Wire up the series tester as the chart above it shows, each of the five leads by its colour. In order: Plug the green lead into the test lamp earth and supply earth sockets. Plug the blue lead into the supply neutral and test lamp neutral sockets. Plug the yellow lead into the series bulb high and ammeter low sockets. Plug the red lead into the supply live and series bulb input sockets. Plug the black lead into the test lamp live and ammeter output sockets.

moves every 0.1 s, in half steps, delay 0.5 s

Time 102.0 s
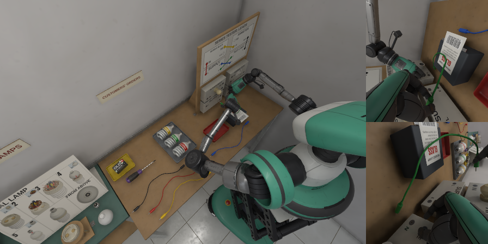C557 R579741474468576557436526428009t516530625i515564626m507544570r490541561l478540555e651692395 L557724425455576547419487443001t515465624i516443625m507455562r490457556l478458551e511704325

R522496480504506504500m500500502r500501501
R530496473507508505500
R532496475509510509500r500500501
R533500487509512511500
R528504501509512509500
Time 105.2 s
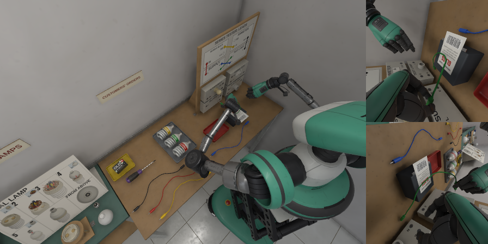C557 R603724452468569565427526437020t515522625i515571626m507544574r490540566l479539559e691707382 L557724425455576547419487443001t516465624i516443625m507455562r490457556l478458551e511704325

R476498480452530500500 L511412491523488508500
R476498482454528500500 L513412491523488510500
R476500482452528500500 L513412489525490510500
R476500482452530498500 L513414489525490510500
R478502482452530498500 L513414489525488510500
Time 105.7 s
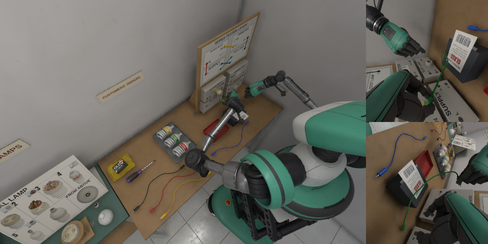C557 R599725448479586547416508446020t515522625i515571626m507544574r490540566l479539559e684706386 L559711424450568553422491438001t515465624i516443626m507455562r490457556l478458551e511702327

R478502482454530500500 L513414489525488510500
R478502484454530500500 L515416487525488510500
R478502484454530500500 L513418487525490508500
R478502484452528500500 L513420489521490508500
R480504482452528500500 L511424489517492507500
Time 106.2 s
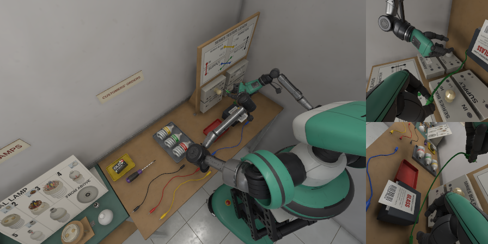C557 R594725442487598512405491470020t515522625i515571626m507544574r490540566l479539559e675706389 L561689422440552560429499430001t515465624i516443626m507455562r490457556l478458551e513698333

R480506482452530500500 L511428491515494507500
R480506482454530498500 L511432491512494505500
R480506480454530498500 L511434491510496503500
R480504480454528500500 L509436491508496503500e513460527
R482506482454528500500 L507442491506496503500
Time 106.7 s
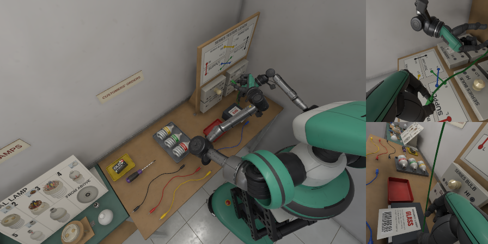C557 R588726436485596475401485500020t515522625i515571626m507544574r490540566l479539559e669707388 L564667419431535563436509424001t515465624i516443626m507455562r490457556l478458551e517692341

R482506482456528500500 L507450493506498503500
R487504485464522499500 L506464495504498502500
R491504489476516500500 L504478496
L502488498502500500500
R498502496496502500500
